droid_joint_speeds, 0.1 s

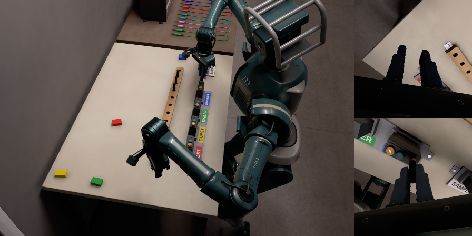R joints 122 50 -108 135 -70 81 -142, 300 -163 1002, -1 0 -100, 68 -73 0, 10. L joints 111 80 -91 107 -81 107 -116, 382 409 1055, 1 0 -100, 58 -82 1, 23. Torso joints 367. Base. Camera 217 989 1995, 11 -65 -75, -98 -18 1

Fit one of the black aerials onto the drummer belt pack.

[0.03, -0.01, -0.08, 0.02, -0.02, -0.07, 1.05, 1.00, 0.00, 0.00, 0.00, 0.00, 0.00, 0.00, 0.00, 0.79, 0.000, 0.000, 0.000, 0.00]
